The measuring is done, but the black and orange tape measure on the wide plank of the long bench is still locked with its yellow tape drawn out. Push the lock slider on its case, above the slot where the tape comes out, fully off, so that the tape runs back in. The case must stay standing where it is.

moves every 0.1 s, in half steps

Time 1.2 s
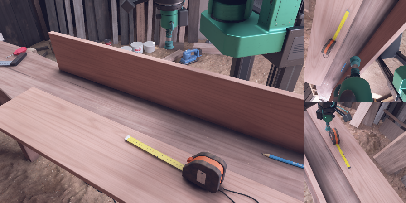C538 R507566394500600500479500598040e518525415

hold
R498514486500492500500
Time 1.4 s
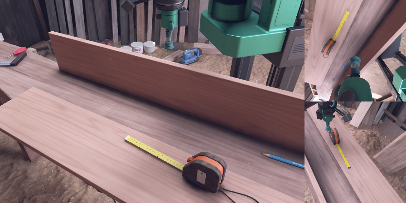C538 R507566393500600500478500598040e518525415

R498536465500480500500
R497562447500470500500
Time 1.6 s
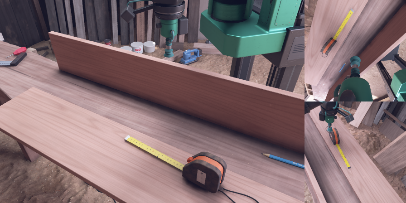C538 R506571389500600500469500595040e518528411

R497578435500460500500
R497590433500456500500
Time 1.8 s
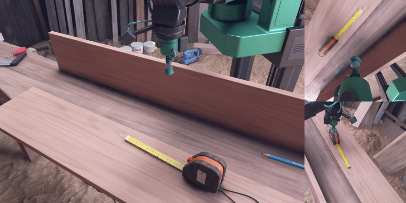C538 R506580381500600500455500589040e517535405

R497598435500454500500
R497600443500454500500
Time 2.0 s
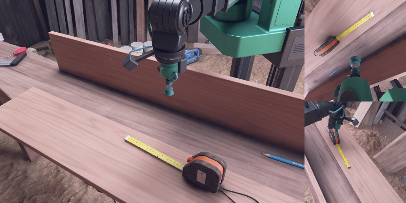C538 R506591375500600501441500580040e517544398

R496604449500454500500
R498606453498456500500
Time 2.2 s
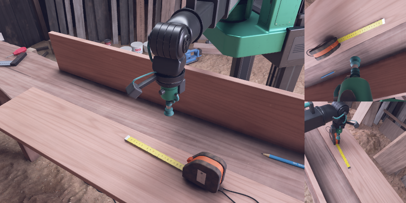C538 R505603369500600501428500569040e516553393

R499606459498456500500
R499594469500460500500
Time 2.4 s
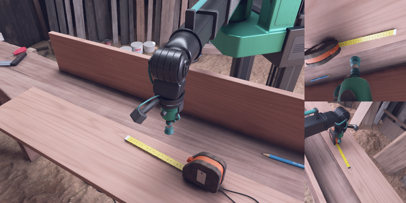C538 R505614365500600500418500557040e516563389

R497574479500470500500
R498546489500482500500
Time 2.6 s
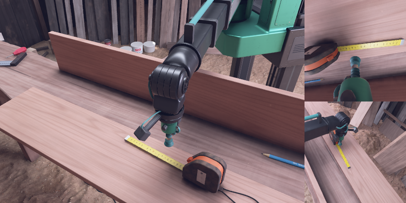C538 R505621363500600500412500548040e516571386

hold
hold
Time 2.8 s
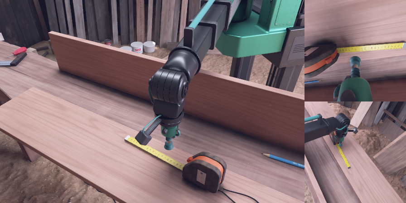C538 R505622363500600500412500547040e516573386

R500498500
hold
R502506498
